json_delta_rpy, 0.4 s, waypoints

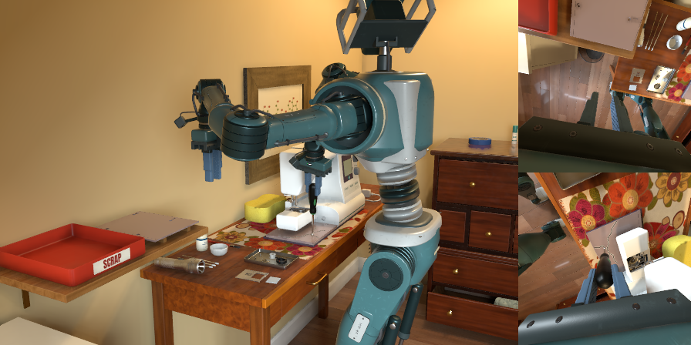R 308 -174 953, 12 -24 -96, 98 -13 15, 25. L 356 329 1098, 0 0 -100, -1 -100 0, 23. Base. Camera -393 1389 1382, 49 -85 -21, -87 -50 -2

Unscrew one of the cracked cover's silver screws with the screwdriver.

{"right": {"position": {"x": 1.3, "y": -1.0, "z": 2.4}, "rotation": {"roll": 2.7, "pitch": -3.9, "yaw": -16.2}, "grip": 0.00}, "left": {"position": {"x": 0.2, "y": -0.4, "z": -0.1}}}
